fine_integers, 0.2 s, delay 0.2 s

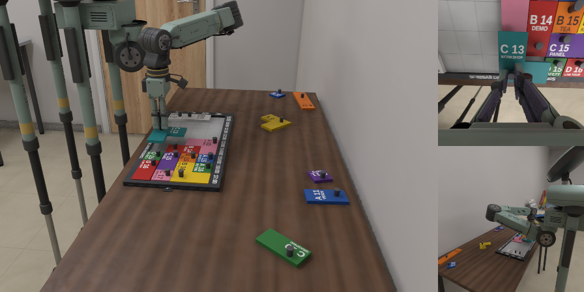R 390 -249 75, 0 0 -100, 2 -100 0, 12. Base. Camera 677 -1278 517, -9 89 -44, 99 11 1
38963,-24870,7458,-31365,-369,22,1157,0,0,0

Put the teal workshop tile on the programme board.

39098,-25077,6363,-31363,-626,18,0,-3,-5,-1
